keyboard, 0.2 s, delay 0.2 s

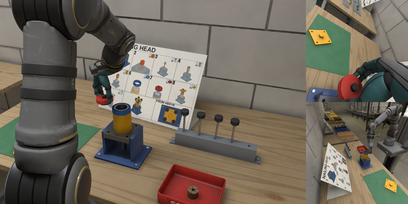R -145 390 760, 5 100 -8, -58 9 81, 44, tips 13 11 104, 20 68 105, 5 68 105. Base. Camera 605, 0 47 88, 100 0 0

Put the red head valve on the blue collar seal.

> d9 f3 w1 e1 x15
